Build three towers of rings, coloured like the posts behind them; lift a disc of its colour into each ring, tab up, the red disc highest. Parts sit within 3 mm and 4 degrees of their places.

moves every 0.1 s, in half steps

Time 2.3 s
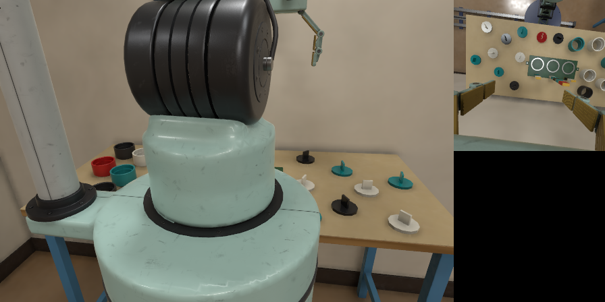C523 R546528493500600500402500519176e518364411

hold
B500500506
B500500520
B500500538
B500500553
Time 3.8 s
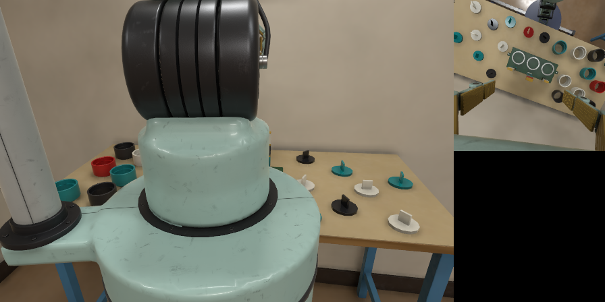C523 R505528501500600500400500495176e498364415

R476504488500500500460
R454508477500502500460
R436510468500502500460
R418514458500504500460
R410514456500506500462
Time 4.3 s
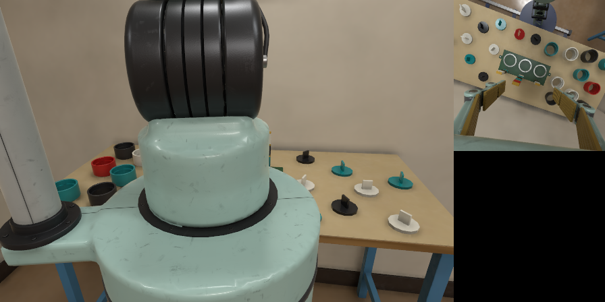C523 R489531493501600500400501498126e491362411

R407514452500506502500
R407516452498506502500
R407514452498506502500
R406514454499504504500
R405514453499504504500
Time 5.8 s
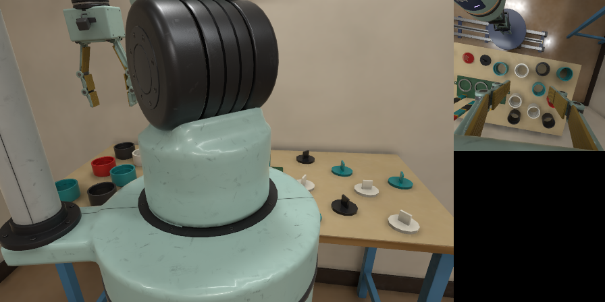C523 R413543455503600501401502514110e451362399

R410528458497506507500
R423532464499506504500
R438532469
R460532480
R480526491
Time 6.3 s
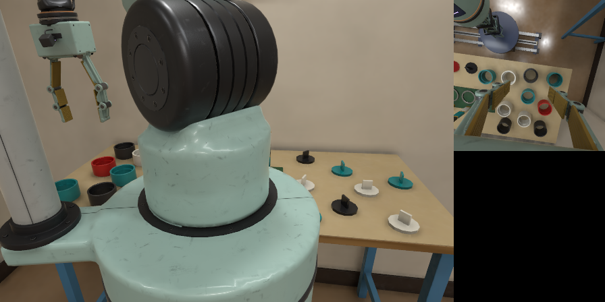C523 R397552447502600501402502517110e437367399

R493516497
hold
hold
hold
hold
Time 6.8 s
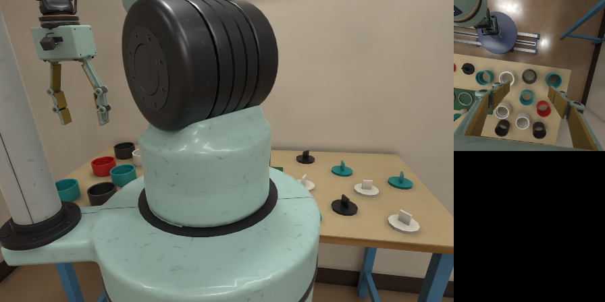C523 R396553447501600500402501517110e436368400

R500506502
R500516502e502516502
R498528500e504530499
R500538498e502540498
R500546500e498544502
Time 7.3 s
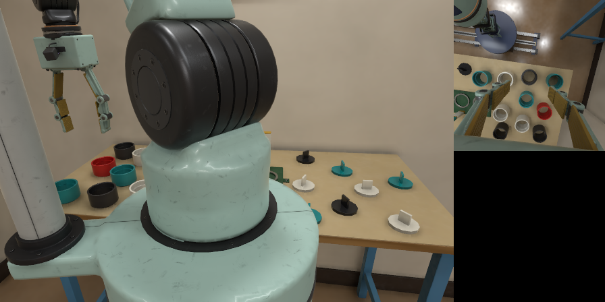C523 R396560447501600500401501517109e436373401

R500552500e495548507
R500550500e497546507
R500544500e500542502
R500542500e502542500
R500542500e502542500
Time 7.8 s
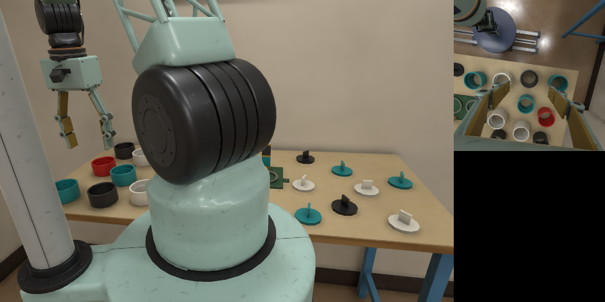C523 R396573447501600500401501517110e436386402

R500542500e502542500
R500542500e502542500
R500542500e502542500
R500542500e502542500
R500540500e502542500
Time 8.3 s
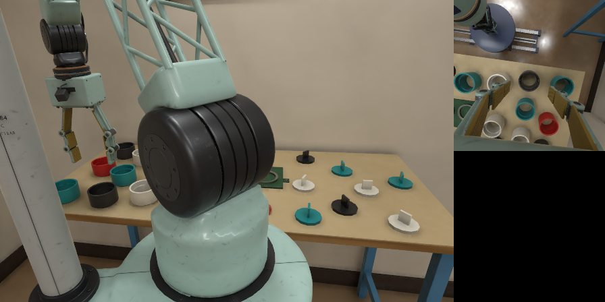C523 R396585447501600500401501517110e436397402

R500540500e502540500
R500540500e500540500
R500540500e500540502
R500540500e500540502
R500538500e502540500
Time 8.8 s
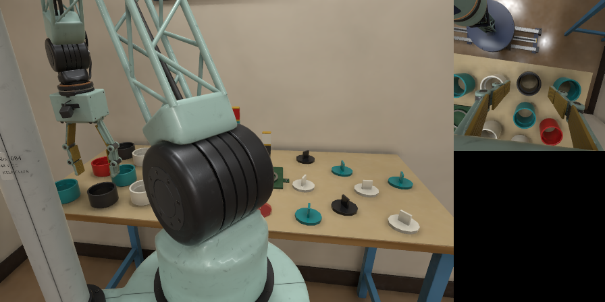C523 R396595447501600500401501517109e436408402

R500536500e506538497
R500526500e509534492
R500516500e507520495
hold
hold
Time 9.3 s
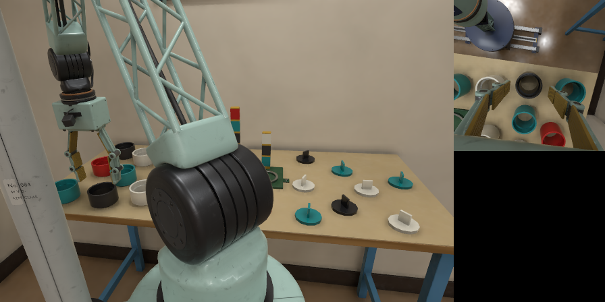C523 R396600447500600500401500517110e437415400

hold
hold
hold
R500510502
R502522502
R502534502
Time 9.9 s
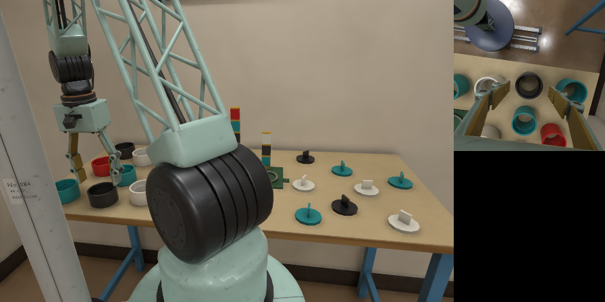C523 R396602447501600500401501517110e435416402

R502538500
R500540500
R500532500500500500460
R502522500500500500460
R502512500500500502460
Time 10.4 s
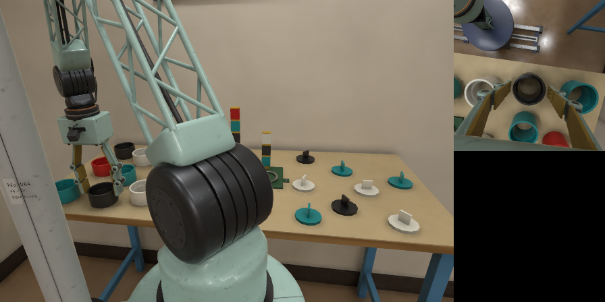C523 R396611447501600500401501517098e431421408

R500504498500500502460
R500502500500500500490
R500502500500500500490
R500502500500502500490
hold
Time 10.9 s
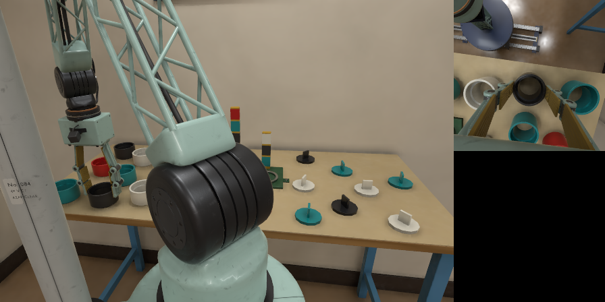C523 R397612447500600500402501518088e431421408

R500502500500500500500
hold
hold
R500486500
R500470500
R507450503
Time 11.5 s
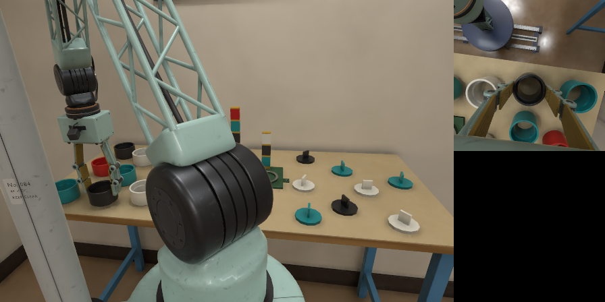C523 R397609447500600500402501518088e432420406

R514438510
R536434523
R556440535
R575458549
R586472553
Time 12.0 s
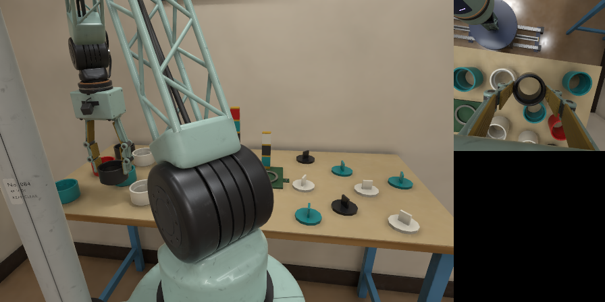C523 R408594454499600499402499517088e447411401

R591488552
R593494548
R595498547
R596498545
R596500545
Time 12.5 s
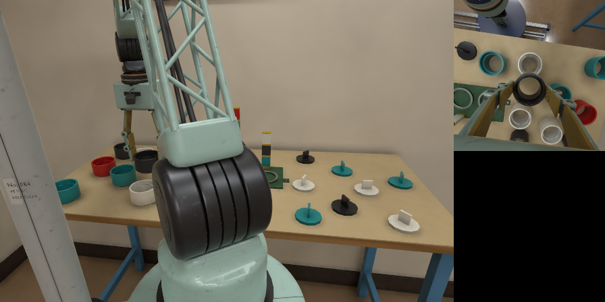C523 R434592467498600499402499517088e462410407

R596498545
R597500547
R597504547
R594512546
R592518542
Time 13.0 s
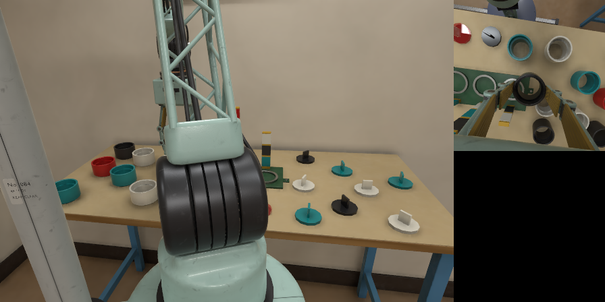C523 R459593480498600499402498517088e475412414

R581524538
R564528530
R540530520
R520526509
R506514501
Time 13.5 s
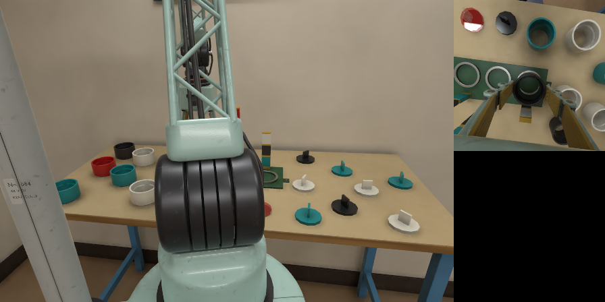C523 R474600486499600499402500518088e482416423

hold
hold
hold
R500510502
R498522500
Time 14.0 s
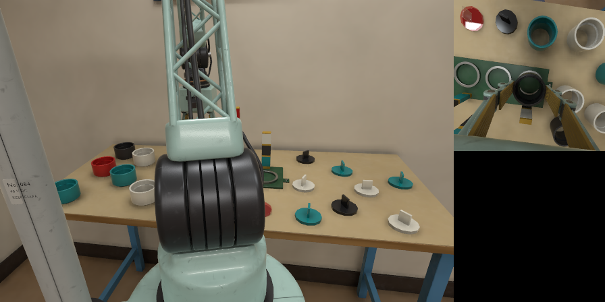C523 R474601486500600500402501517088e481417424

R498528500
R498526500
R500522500
R500516500
R500510500
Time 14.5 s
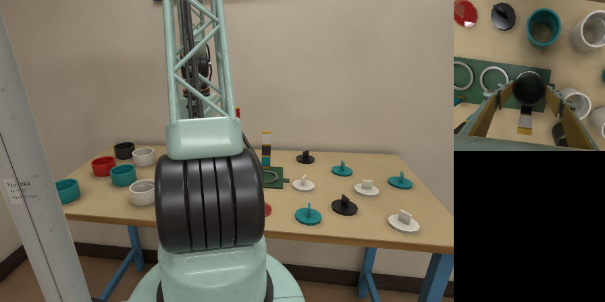C523 R474609486500600499402501518088e481421430

R500508500
R500506500
hold
hold
R500506500500500500510
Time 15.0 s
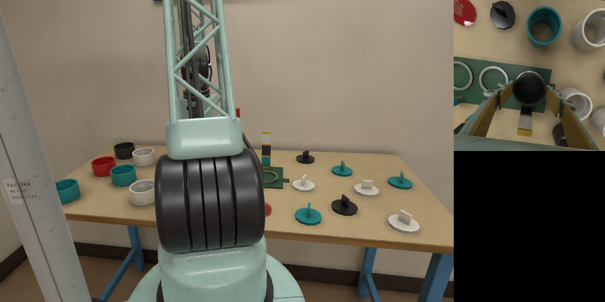C523 R474609487500600500402500518088e480421431

R500506500500500500505
hold
hold
hold
hold
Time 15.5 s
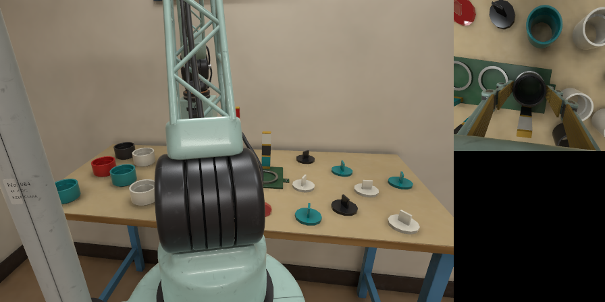C523 R474610487501600500402501518093e480422431

R500484500
R500456500
R510440498
R528442496500502500500
R554450493498508500500
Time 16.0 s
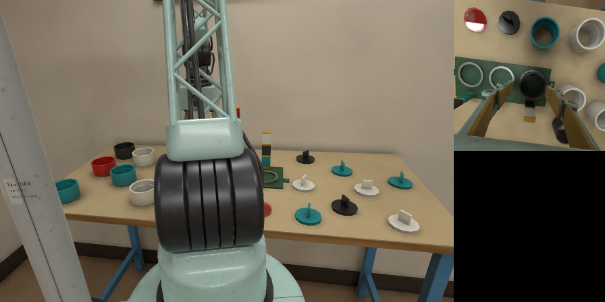C523 R478598486501600500402501519093e483416422

R579450487498516500500
R597454486498520500460
R603456483500522500460
R604460481500524498460
R604462481497524496460
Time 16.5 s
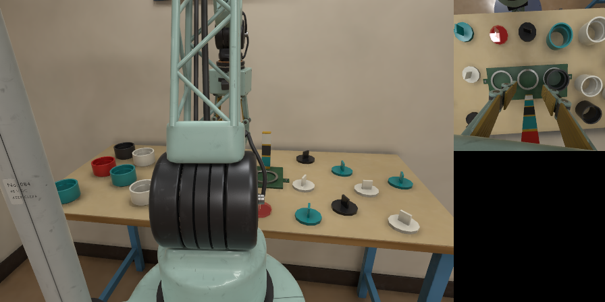C523 R504586481498600501407498538066e497409410

R608464489497522496461
R607464499497522496500
R607466511497524494500
R604474530497524494500
R601482547499524494500
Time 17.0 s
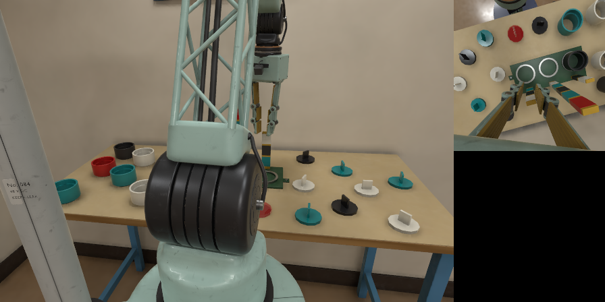C523 R533577485498600500418498557034e510407405

R596490557499524494500
R593502564499524494500
R592518566499524496500
R587536565501522496500
R583550562501522496500
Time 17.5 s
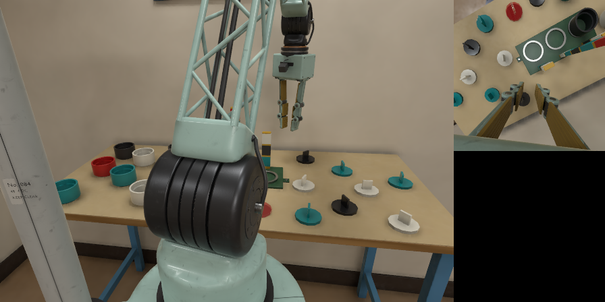C523 R557580501498600498432500573034e524417418

R578562558503524495500
R575572553503524495500
R566574546503520495500
R555572540503516495500
R541558530503510495500
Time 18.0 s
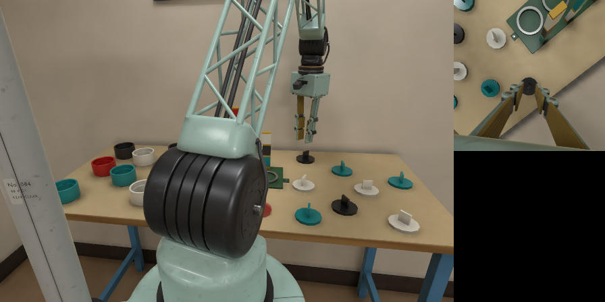C523 R574598513498600498447501585034e538433436

R527544518
R514526510
R503512504
hold
hold
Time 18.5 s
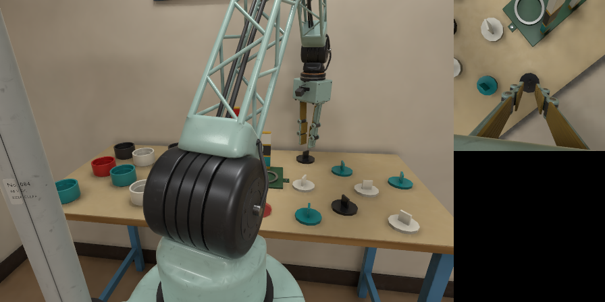C523 R577603515499600499447501585034e541437439

hold
R500510500502502498500
R498522500
R498534500500502500500
R500540500
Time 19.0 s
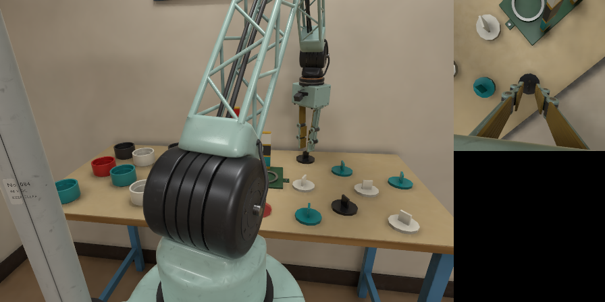C523 R577608515500600499448501586034e541438441

R500540500
R500534500500500500466
R500522500
R500512498
R500504498
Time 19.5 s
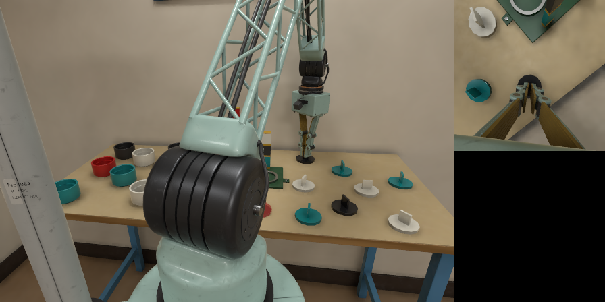C523 R577615515500600499448501586006e543443445

R500502500
hold
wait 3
R500486500
R498472498
R487464484500498500500
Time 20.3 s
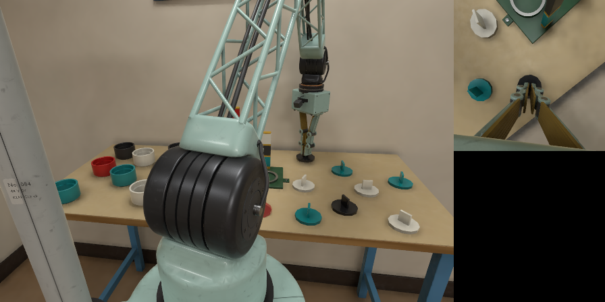C523 R577612515500600499448500586005e542441443

R475466468500496500500
R459462448500490500500
R446462432498484500500
R437464421498480500500
R431466422496476503500
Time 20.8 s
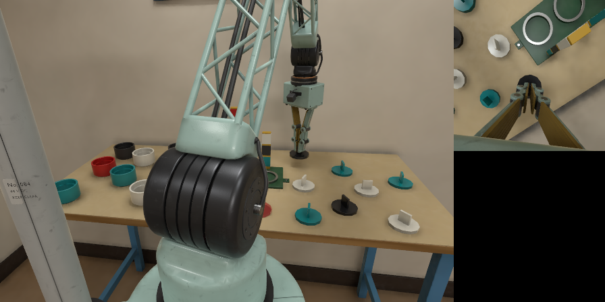C523 R565603500502600502439500579005e533427430

R427466425494476503500
R425468427494476503500
R420470434494476503500
R412474443494476503500
R403480461495476505500
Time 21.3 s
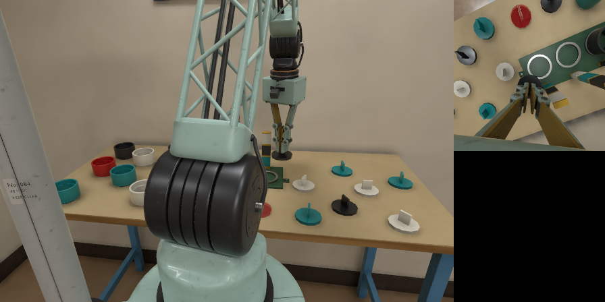C523 R544594482502600501423501564005e519414415

R397484478497476505500
R392490499497476505500
R391492516497476505500
R392490521497476505500
R393486517499476504500
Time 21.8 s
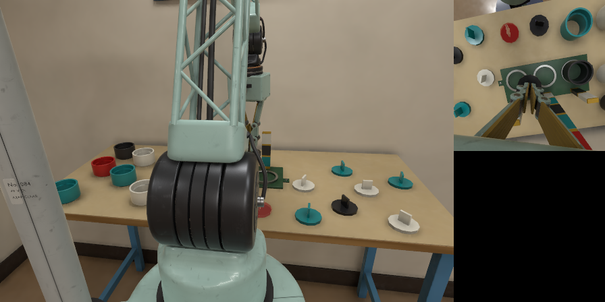C523 R515591481502600499411502545005e503411413

R391486514499476506500
R389488514499476506500
R391498514499476506500
R393506515501478504500
R405516515501482504500
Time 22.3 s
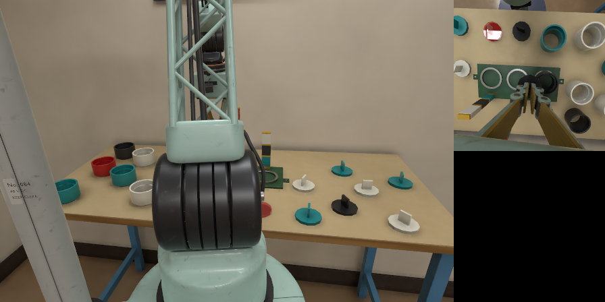C523 R486589485503600499403503524005e488411414

R421522513499486506500
R449528510
R471524507501498506500
R488514504
hold
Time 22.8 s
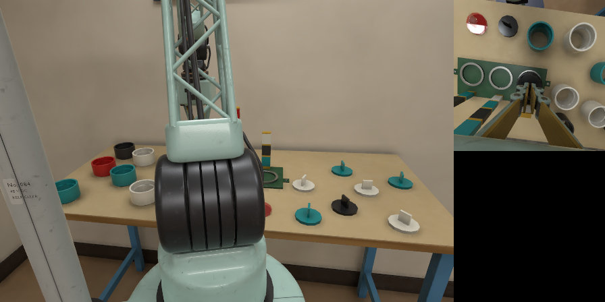C523 R474595486501600499402501518005e482414419

R500500502
hold
hold
hold
R500508500
R502516500
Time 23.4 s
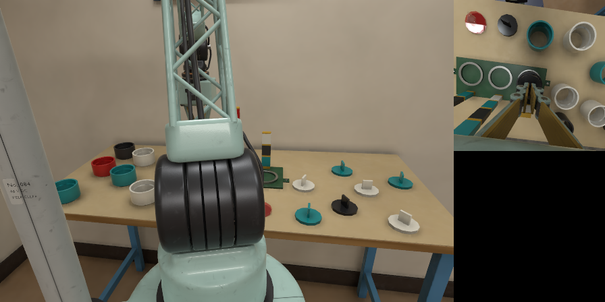C523 R474595487500600499402500518005e482414420

R502524500500498500500
R500524500
R500524500
R500522500
R500520500
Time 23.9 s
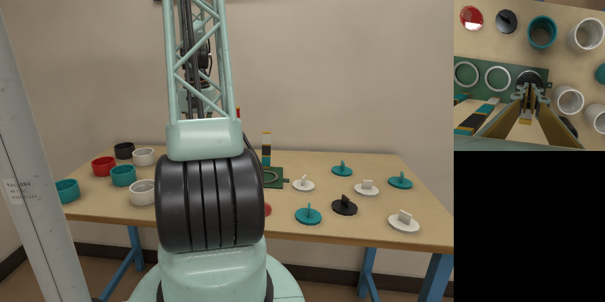C523 R474602487500600499401500517005e482418425

R500514500
R500506500
hold
hold
R500506500500500500516
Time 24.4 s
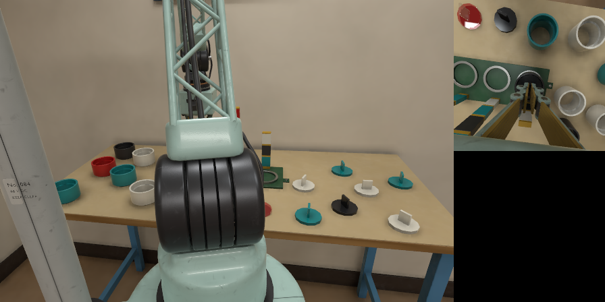C523 R474603487500600499401500517005e481418426

hold
hold
hold
R500494500
R500470500
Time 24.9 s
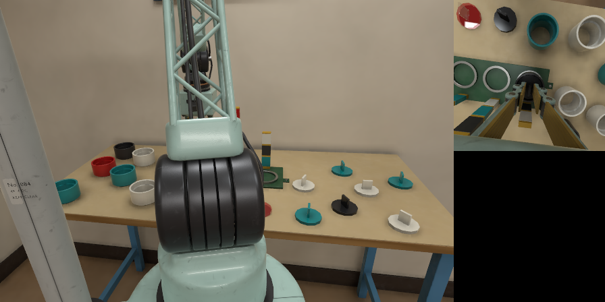C523 R474603487500600499401500517022e481419427

R498446498
R486440488
R472454476
R449468458
R430478442500500500540
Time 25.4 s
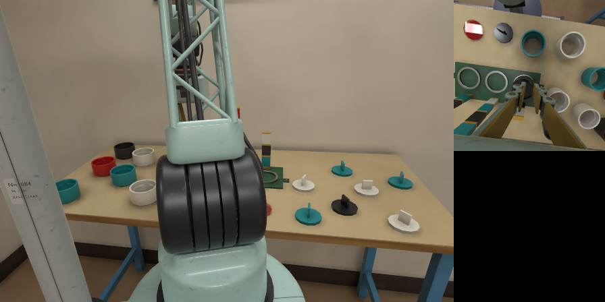C523 R466591480500600500402500517022e479411413

R420492434500500500540
R420502432498500500540
R418508432496500503540
R416508433496500503540
R418512430498500502540
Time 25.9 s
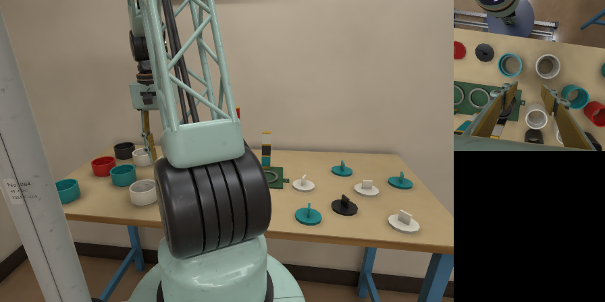C523 R444591462502600501402502518077e467408403

R420518434499500504540
R434526442497500505526
R446532456
R465534473
R484528486
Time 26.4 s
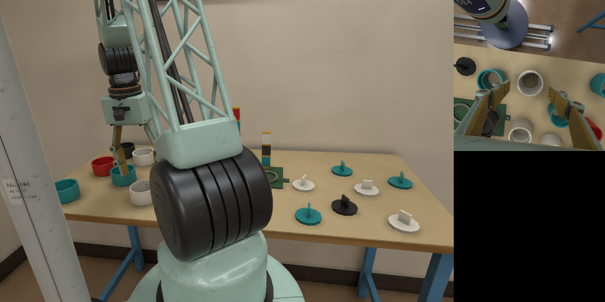C523 R429599450502600501402502517110e456409401

R495518495
hold
hold
hold
R500510500
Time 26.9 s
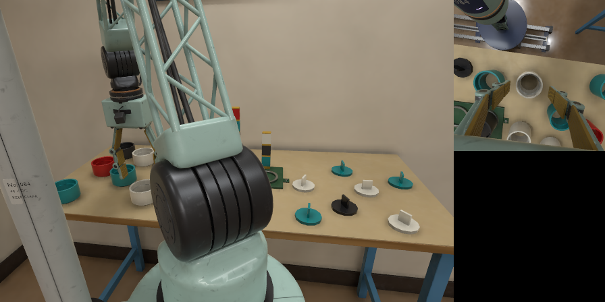C523 R429600449501600500402501518110e455410403

R500522500
R500534500
R500538500
R500538500
R500532500500500500460
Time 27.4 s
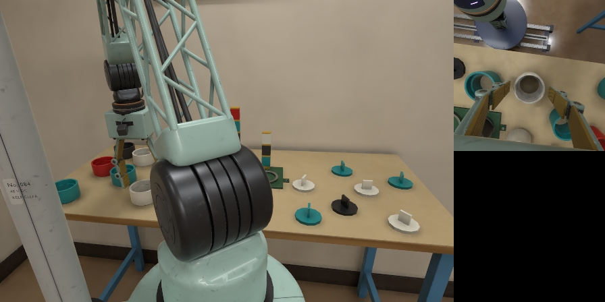C523 R429610449501600499402501518110e451415411

R500522500500500500460
R500512500502500502460
hold
R500500500500500500460
R500500500500500500490
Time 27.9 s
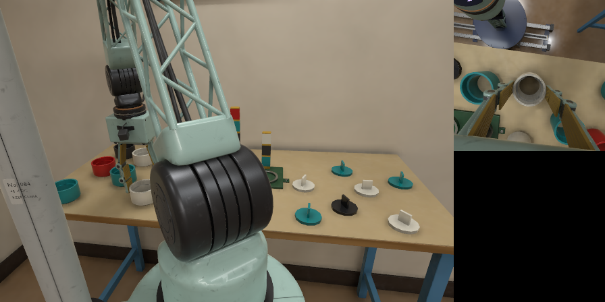C523 R429612449500600500402500518088e449417413

R500500500500500500490
R500500500500500500490
hold
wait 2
R500486500
R502470500
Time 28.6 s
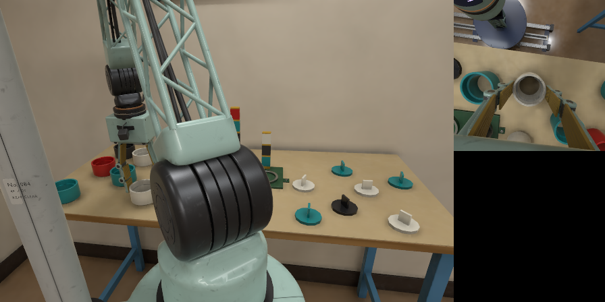C523 R429611449500600500402500518088e450416413

R509450505
R523438515
R549432527
R573438537
R590454540
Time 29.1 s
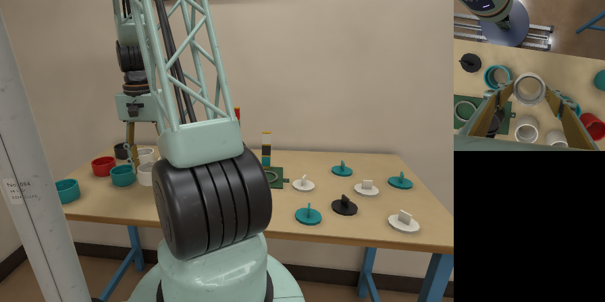C523 R439596454499600499401499517088e463408402

R599468539
R605482536
R606490531
R608496531
R608498531
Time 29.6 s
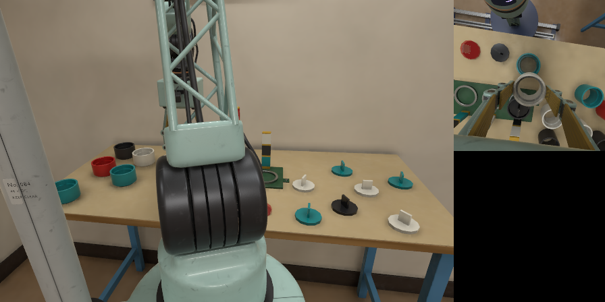C523 R467591464498600499402498517088e480406403

R607500533
R605500536
R602506544
R595514551
R577530550
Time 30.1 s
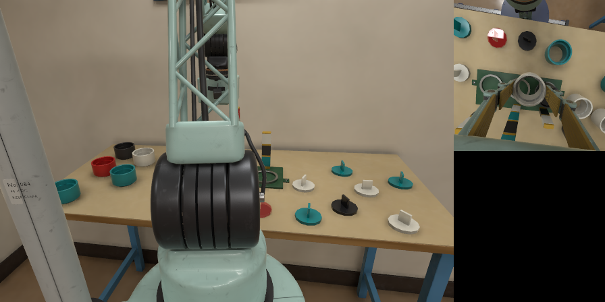C523 R494592475498600499402498517088e494409411

R555540542
R531542529
R512534512
R503518504
hold
